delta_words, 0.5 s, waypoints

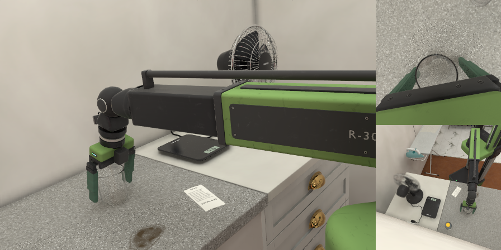R -262 421 857, -24 95 18, 62 0 79, 110. Camera 462, -4 30 95, 99 12 0

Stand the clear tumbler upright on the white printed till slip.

R right 0 close 42
